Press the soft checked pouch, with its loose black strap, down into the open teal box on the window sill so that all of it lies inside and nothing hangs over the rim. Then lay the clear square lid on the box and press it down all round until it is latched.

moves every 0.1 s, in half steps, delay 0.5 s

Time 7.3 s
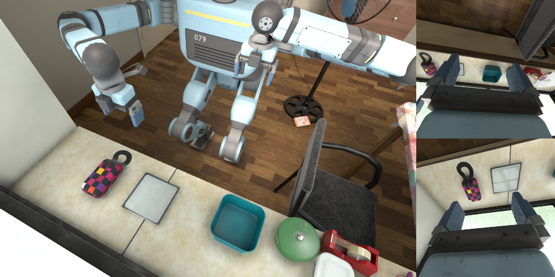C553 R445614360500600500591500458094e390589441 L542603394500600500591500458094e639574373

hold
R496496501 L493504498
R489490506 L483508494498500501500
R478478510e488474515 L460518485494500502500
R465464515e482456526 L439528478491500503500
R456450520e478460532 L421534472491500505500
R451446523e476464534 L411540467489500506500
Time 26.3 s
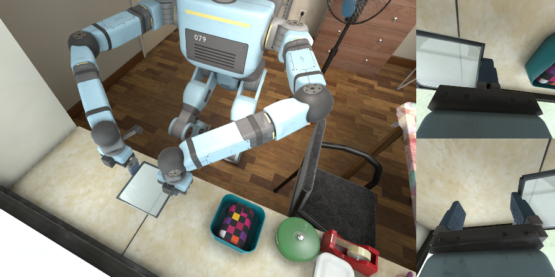C553 R433665348499600501591502457090e393605438 L482665325498600501591502458000e575594356

R590502471493498486500 L565498480
R591504470493500486500 L567498479e558494502
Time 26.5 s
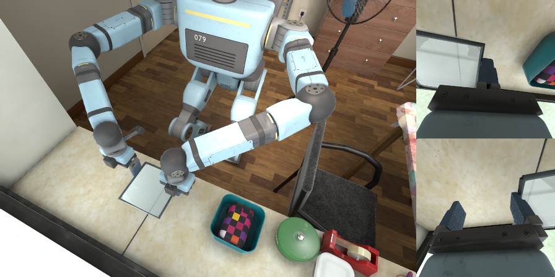C553 R436665347500600500591501458090e394605437 L485665324498600501591502458000e577594356

R591504470493500488500 L567498479
R591502470493498488500 L566496482
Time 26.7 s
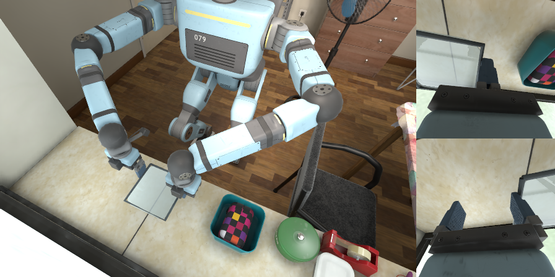C553 R441665345502600499590498457090e396606435 L490665322498600500591502458000e581594356

R592502472493498486500 L568498481
R592504472493500486500 L567500479
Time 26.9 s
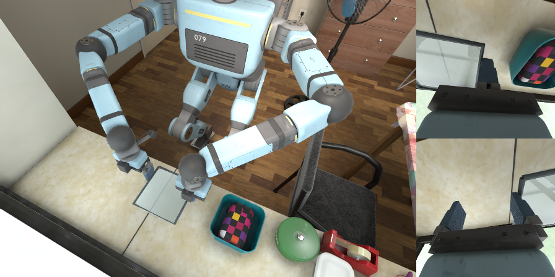C553 R449666342505600497590494458090e400607433 L498665319498600500591502458000e587594356

R591504470493500488500 L565500480
R591502470493498488500 L567500479e549496512
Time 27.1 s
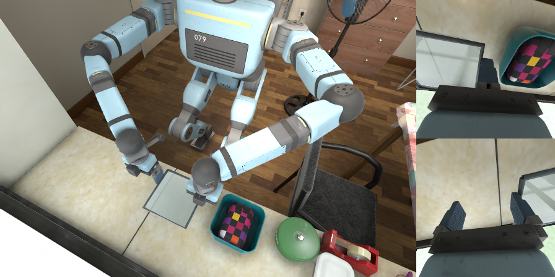C553 R458666339509599495590490457090e405609430 L507665317498600500591502458000e594593356

R592502472493498488500e566510476 L567498479
R592502472493500488500e567506479 L567496479
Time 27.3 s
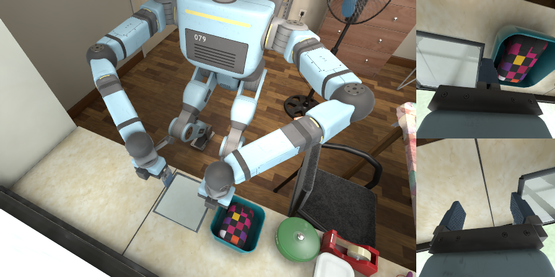C553 R466667336513599494590486458090e410610427 L515665314498600500591502458000e601593356

R592502472493500488500 L565498480
R588506474493500488500 L563502481503502501500
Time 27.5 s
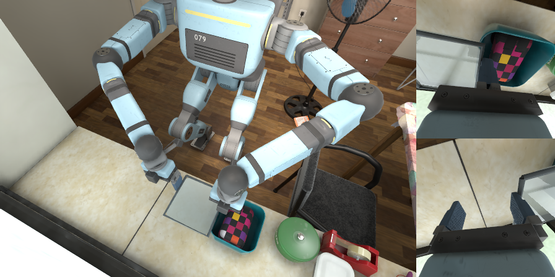C553 R474668333517598492589481458090e416612424 L523665311498600500591502458000e608593357

R578508475494498489500 L551506483
R565510480495498491500 L540510487
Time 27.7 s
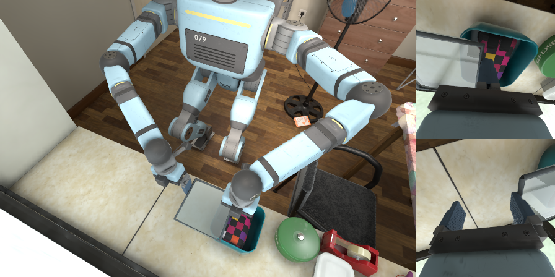C553 R483668330520597490588477458090e422613422 L532665308498600500591502458000e613593359

R550514486 L523514494
R535518491 L510516498501502504500
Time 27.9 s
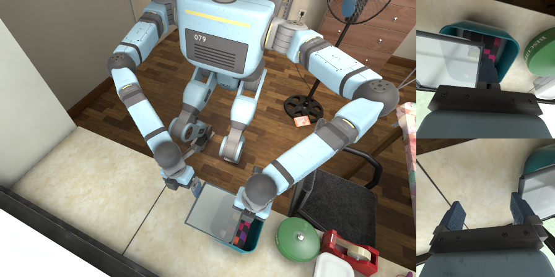C553 R491668328524596489587474458090e429614420 L540665305498600500591502458000e619593360

R524516495499500496500 L499514503
R518514497 L493512505
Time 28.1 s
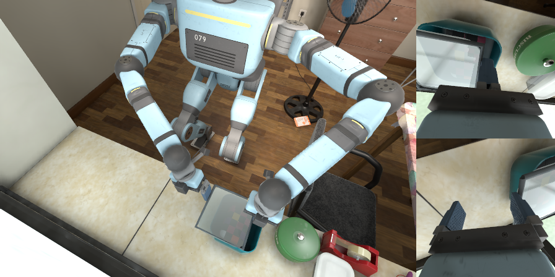C553 R499669325527595487586470459090e436615418 L548665303498600501591502458000e624593362

R515510499 L489510506
hold
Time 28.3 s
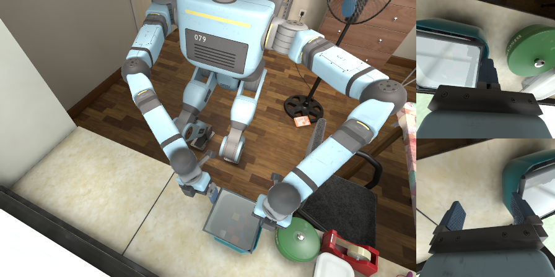C553 R504671323530595486585467459091e442617417 L553667301498600501591502458000e627594363

R515504499
L489504504
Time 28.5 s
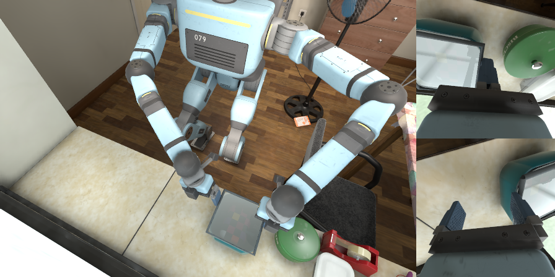C553 R506673323530594486585467459090e445618417 L554669300498600501591502458000e628595363

hold
hold
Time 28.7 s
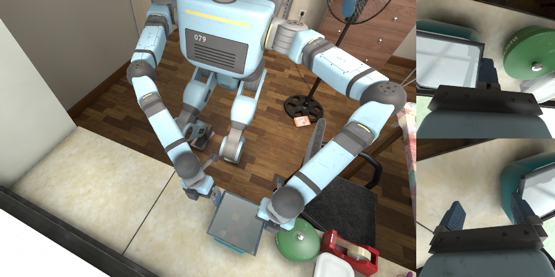C553 R506674322530594486585466459090e446619417 L555670300498600501591502458000e628596363

R507502502 L494504502
R501502504 L502504499
R500496504 L504498499
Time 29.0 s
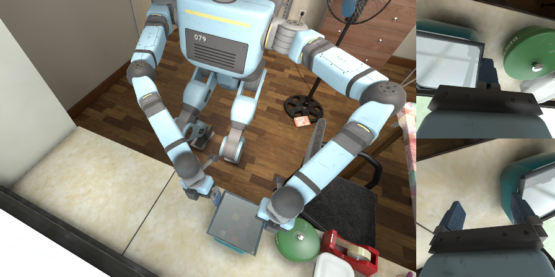C553 R506674322531594485585466459091e446619417 L555670300498600501591502458000e628596363

R499486503498500501460 L506490498
R500474500494500500460 L500474496499500503500
R505466496489500500460 L493466492497500503500
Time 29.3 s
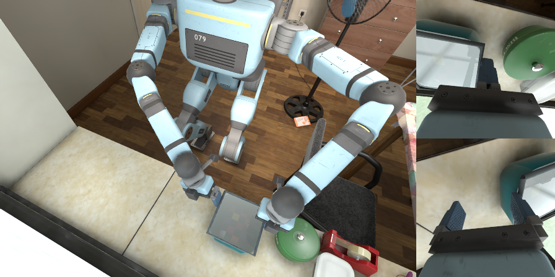C553 R506674322531594485585466459091e446620417 L555670300498600501591502458000e628596363

R515466488481502501460 L481472484493500505500
R525470480471502502460 L474482476489500506500
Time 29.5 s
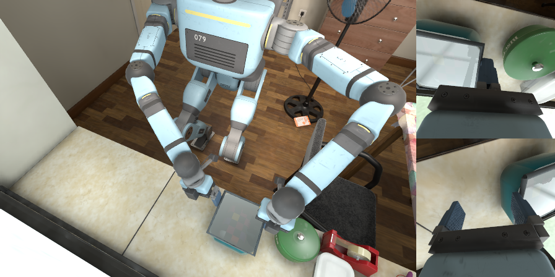C553 R506675323531594485585466459093e444620417 L555670300497600501590503457000e628596363

R530476478465502502460 L469488473486500509500
R531478480462502501460 L469488473486500509500
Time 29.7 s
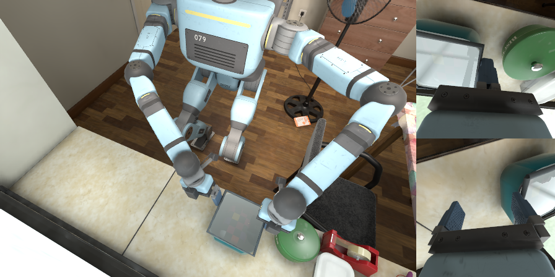C553 R506673323531594485585466460094e443619417 L555669300497600502590504457000e629596364

R531482480464500501466 L469496473488500509500e480498492
R531492480465498502500 L466506472488502509500
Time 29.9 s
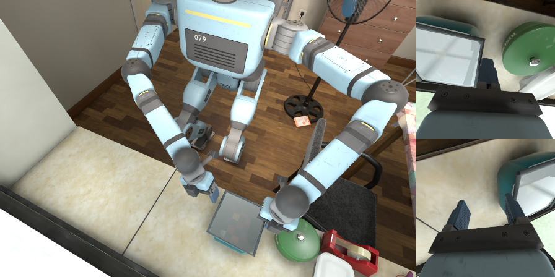C553 R506670323531593481585464461059e441617417 L555665299495600500590504457000e629595364

R531500480463498503500 L466512472486502509500
R531500480465498502500 L469514473486500509500
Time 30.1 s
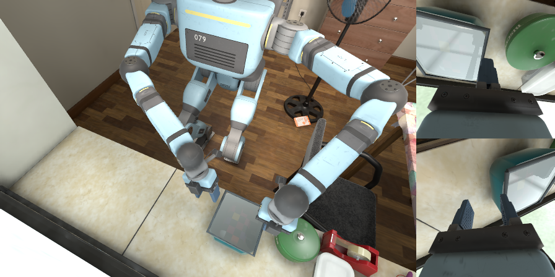C553 R509666321530591471585461464054e440615417 L552663296493600497590505457000e627595363

R527500486472496504500 L475512477490500508500
R518502491480498503500 L481510484491500505500
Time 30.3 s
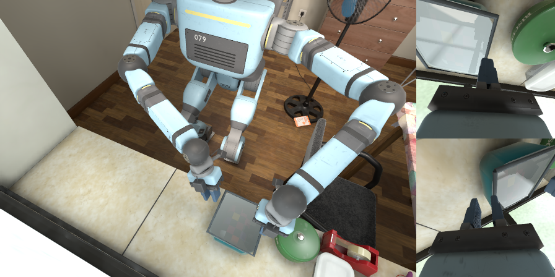C553 R513664318529586458585457469014e439613417 L548662293490599491590506457000e626595363

R511508494490500502500 L491512493
R504514499496500500500 L497516499
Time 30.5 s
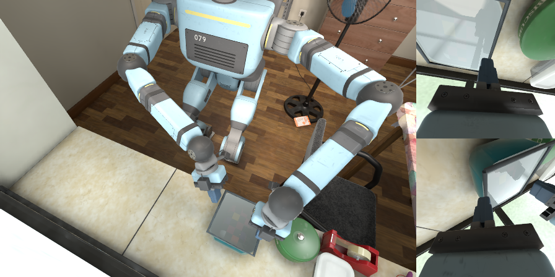C553 R516663316529580447585454476000e440612417 L545662290486598487590507456000e623595362

R500516500 L500516500
R497516499500500500500 L500516500
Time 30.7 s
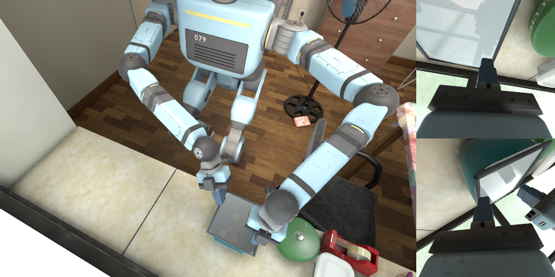C553 R519663314528572437586452483000e441612417 L541664287483597482589508456000e621596361

R498520501 L500518500
R499528498 L500526500
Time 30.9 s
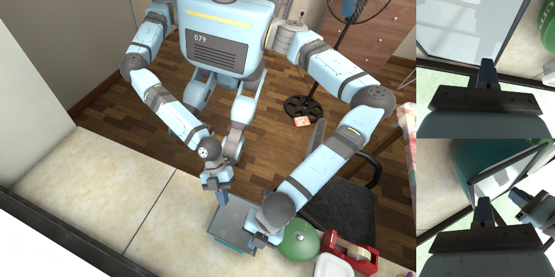C553 R522663313528567432587452488000e442612417 L539665285481596479589508455000e620598360

R499530498 L500528500
R499530498
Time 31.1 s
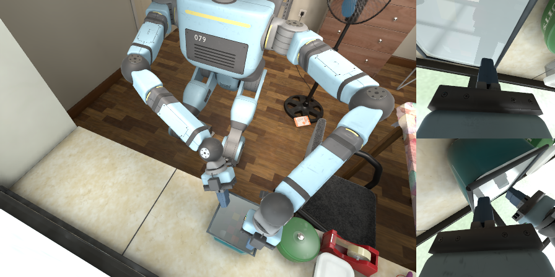C553 R522664313528566430587452489000e442613417 L539667285481596479589508455000e620598360

hold
hold
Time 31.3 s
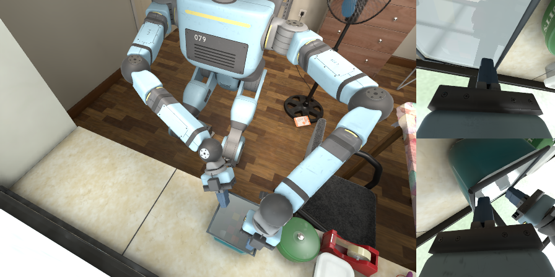C553 R522665313528566430587451489000e442614417 L539667285481596478589508455000e619599360

R499518498 L500514500
R499504496 L501502502
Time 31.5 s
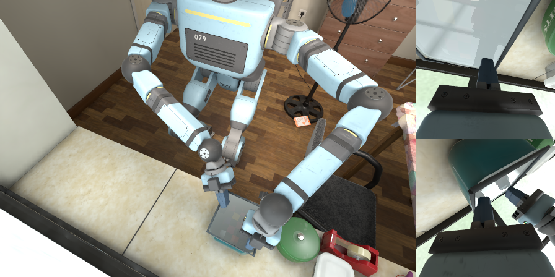C553 R522665313528565429587451490000e443614417 L539668285481596478589508455000e619599360

R496492489 L507488514
R490480478 L516478530
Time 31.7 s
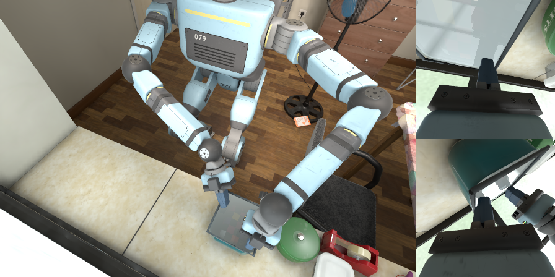C553 R522665313528564429586451490000e443615417 L539668285481596477589507455000e619599360

R486482469 L524480549501500502500e550480520
R480494463 L529494562e558482525
R483504466 L526504554
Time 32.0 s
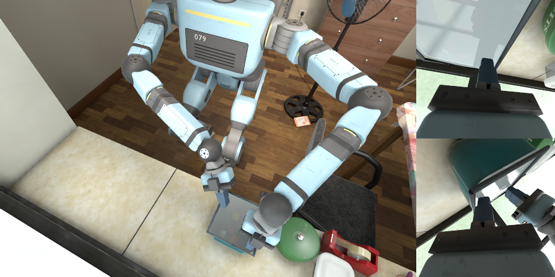C553 R522665313528565429587451490000e442614417 L539668285481596478589507455000e619599360

R488506474 L518506538
R493508486 L510508520
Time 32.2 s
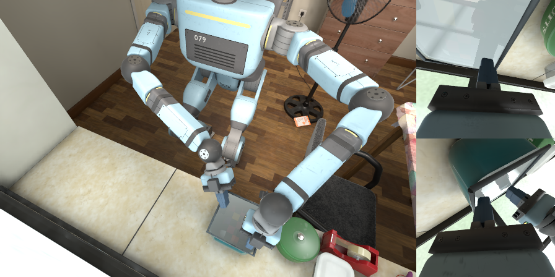C553 R522665312528566430587451489000e443614417 L539667286481596479589508455000e621599361

R498512494 L503514508
R500516500 L500518500
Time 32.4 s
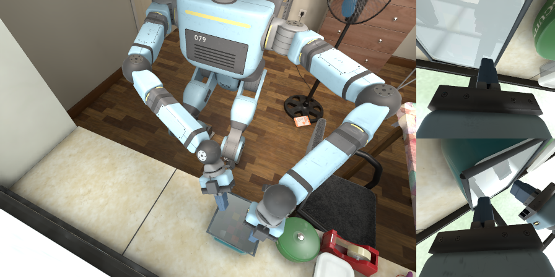C553 R520662309528566430587452489000e444613416 L542664292481596479589508455000e626596363

R501518502 L499516498
R500518500 L500518500
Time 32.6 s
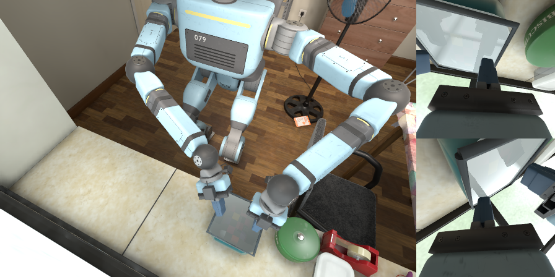C553 R518663305528566430587452489000e447614416 L545665298480596479589508455000e632595365

R500526500 L500524500
R500530500 L500526500
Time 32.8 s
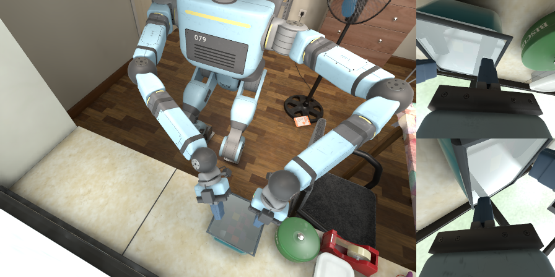C553 R517664303528566430587452489000e448615416 L546665300480596479589508455000e634596366

L500528500
hold
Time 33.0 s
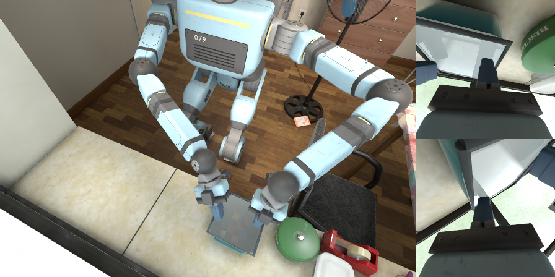C553 R517665303528566430587452489000e449616416 L546667300480596479589508455000e634596366

hold
R500522500 L500518500
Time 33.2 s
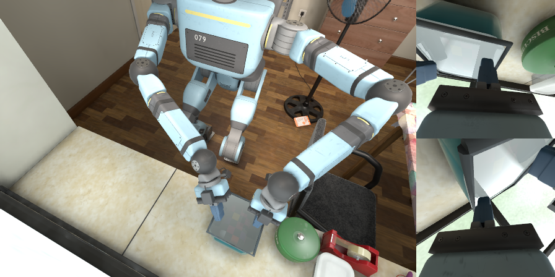C553 R517665303528565430587451490000e449617416 L546668300480596478589508455000e634597366

R500510500 L500508500
R501488502 L502484499
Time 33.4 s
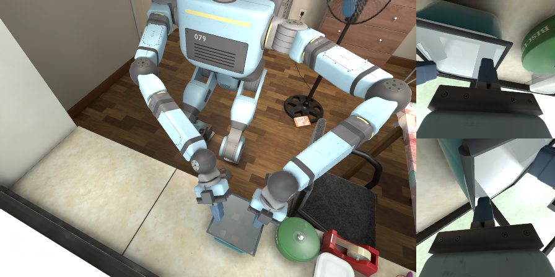C553 R517665303528565429587451490000e449617416 L546668300480595478589508455000e633597366

R498462505503500501540 L506460498501500502540
R492438518501500502540 L514438497500500500540e517474511
R485432533500500500540 L526430495500500500540e519474512
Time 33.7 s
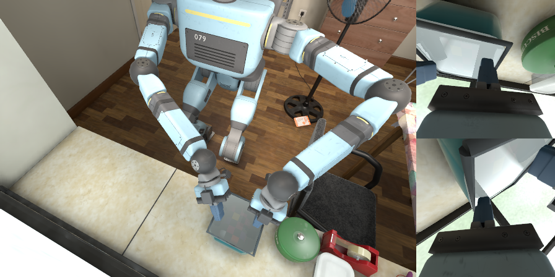C553 R517665303528564429586451490000e449617416 L546668300480595478589508455000e633597366

R477436547500500500540 L537434491500500500540e528478517
R474442557502500499540 L546442487500500500540e530484519
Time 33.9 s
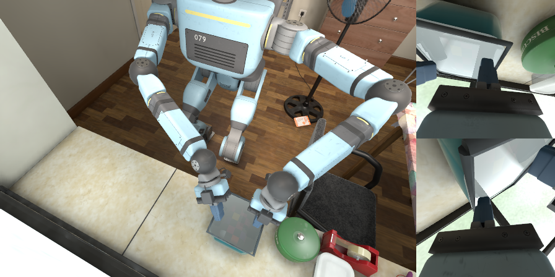C553 R517665303528565430587451490000e448617416 L546668300481596478589508455000e634597366

R473446559502500499540 L548446486500500500540e528488517
R475452554500500500533 L545452488500500500526e523488515
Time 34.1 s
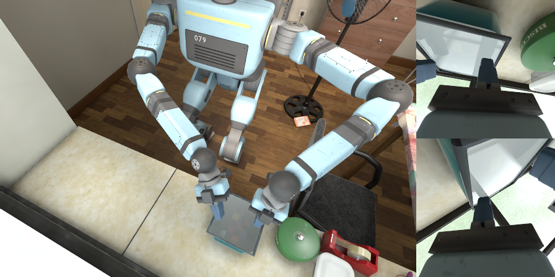C553 R517662303528566430587452489000e447614416 L546664300480596479589509455000e635596366

R480466539 L531466491
R488480524 L519482493
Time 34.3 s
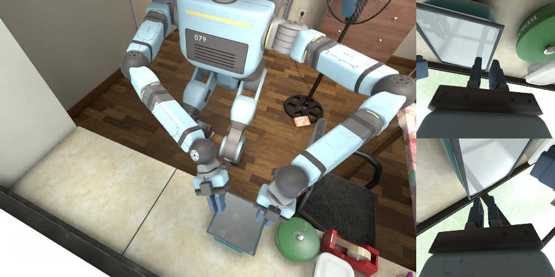C553 R516654307528566430587452489023e441609416 L549656300480596479589508455029e637593368

R495492510 L509492497
L504498499
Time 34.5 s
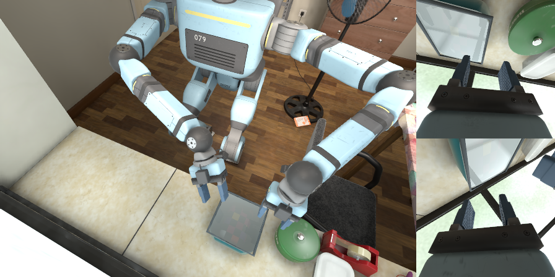C553 R513648313528566430587452489061e433603418 L554650298480596479589508455068e641591370

hold
hold
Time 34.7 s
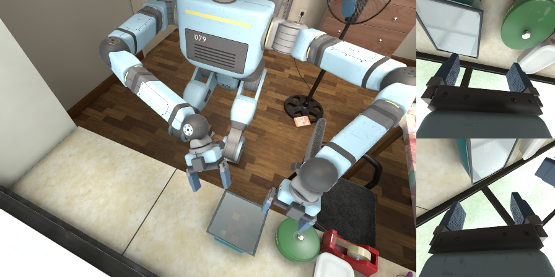C553 R510642319528566430587452489094e426599420 L559644297480596479589508455094e643589372

hold
hold
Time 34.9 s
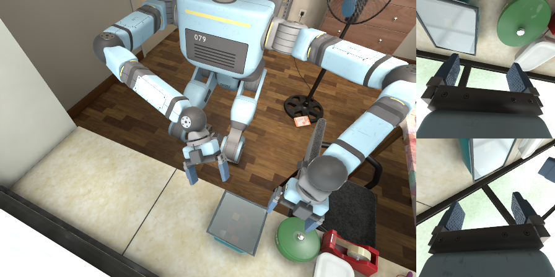C553 R508640322528566430587452489094e423597421 L561642296480596479589509455094e645589373

hold
hold
